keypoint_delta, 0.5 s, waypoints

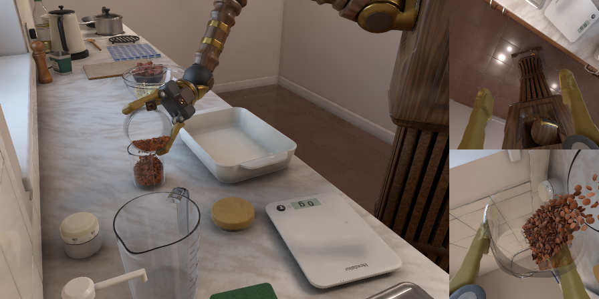R -151 306 641, -43 20 -88, 57 82 -9, 89. L 464 48 510, 1 100 0, -94 1 34, 100. Camera 469, 0 48 88, 100 0 0

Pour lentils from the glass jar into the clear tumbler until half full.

R500498500505509500493494503 L501500500500499501500500501
